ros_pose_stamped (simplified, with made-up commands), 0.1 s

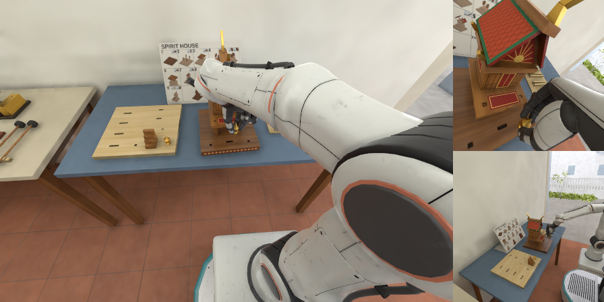R 537 79 118, 0 4 -100, 70 -71 -3, 16, tips 22 46 176, 34 84 178, 9 84 178, -14 61 80, -31 59 72. Base. Head -4 51. Camera 17 152 615, 63 -4 -78, -7 -100 0
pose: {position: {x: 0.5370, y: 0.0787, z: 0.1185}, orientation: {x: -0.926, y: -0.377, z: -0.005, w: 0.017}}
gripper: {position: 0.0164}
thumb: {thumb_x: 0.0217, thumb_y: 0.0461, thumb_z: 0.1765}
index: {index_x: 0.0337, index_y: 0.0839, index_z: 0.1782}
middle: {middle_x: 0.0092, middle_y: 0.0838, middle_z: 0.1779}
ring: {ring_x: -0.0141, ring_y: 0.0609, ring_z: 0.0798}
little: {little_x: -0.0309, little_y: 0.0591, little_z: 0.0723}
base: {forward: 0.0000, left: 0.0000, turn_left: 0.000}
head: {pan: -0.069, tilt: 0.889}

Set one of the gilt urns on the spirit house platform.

pose: {position: {x: 0.5481, y: 0.0289, z: 0.1029}, orientation: {x: -0.947, y: -0.320, z: -0.002, w: 0.009}}
gripper: {position: 0.0015}
thumb: {thumb_x: 0.0234, thumb_y: 0.0599, thumb_z: 0.1725}
index: {index_x: 0.0325, index_y: 0.0760, index_z: 0.1750}
middle: {middle_x: 0.0091, middle_y: 0.0773, middle_z: 0.1755}
ring: {ring_x: -0.0145, ring_y: 0.0605, ring_z: 0.0799}
little: {little_x: -0.0302, little_y: 0.0586, little_z: 0.0727}
